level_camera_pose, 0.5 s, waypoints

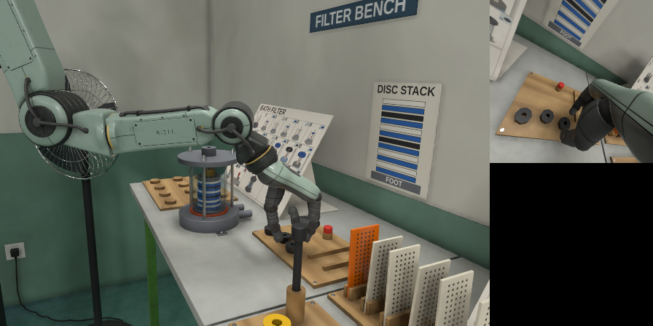R 103 314 705, 0 100 0, 100 0 6, 22, tips 19 28 148, 20 84 150, 8 52 89, -13 48 80. Base. Camera 353, 0 23 97, 100 -1 0
R526579426500600500600500506022t500500500i500500500m500500500r500500500 B500500500

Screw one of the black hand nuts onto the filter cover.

R526583426500600499600500505008t500511500i501489500r500500499
